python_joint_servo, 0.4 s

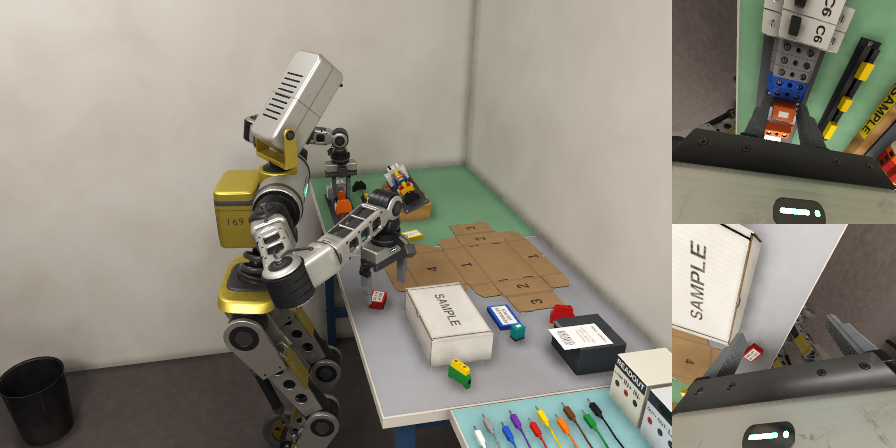R joints 108 79 -90 130 -76 101 -86, 310 -301 176, 0 0 -100, -67 -74 0, 110. L joints 80 123 -90 121 90 -81 -81, 188 513 70, 0 1 -100, 98 19 0, 37. Torso joints 397. Base. Camera 261 -1443 896, -5 90 -44, 100 3 -4
right.servo_j([1.877, 1.385, -1.565, 2.267, -1.328, 1.766, -1.496])
right.gripper.move(0.110)
left.servo_j([1.401, 2.155, -1.565, 2.120, 1.573, -1.407, -1.418])
left.gripper.move(0.037)
torso.move(0.397)
base.move(0.000, 0.000, 0.000)

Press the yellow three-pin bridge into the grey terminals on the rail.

right.servo_j([1.870, 1.389, -1.570, 2.271, -1.337, 1.758, -1.497])
left.servo_j([1.451, 2.161, -1.533, 2.123, 1.588, -1.486, -1.421])
torso.move(0.400)
